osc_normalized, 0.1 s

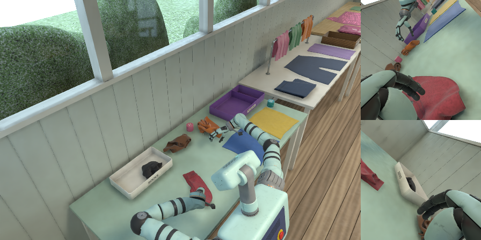R 572 -475 116, 23 34 -91, 52 75 41, 53, tips 13 6 104, 18 72 105, 4 72 105. L 388 -84 67, 11 -16 -98, -55 81 -19, 49, tips 12 -9 104, 18 -70 105, 3 -70 105. Base. Camera -165 632 1267, 55 -59 -59, -75 -66 -5

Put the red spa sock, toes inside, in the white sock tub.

[0.000, 0.000, 0.000, 0.000, 0.000, 0.000, -0.32, 0.000, 0.000, 0.000, 0.000, 0.000, 0.000, 0.000, 0.000, 0.000, 0.025, -0.028, 0.034, 0.014, 0.015, 0.052, -0.32, 0.000, 0.007, 0.000, 0.000, 0.000, 0.000, 0.000, -0.006, 0.000, 0.000, 0.000, 0.000]
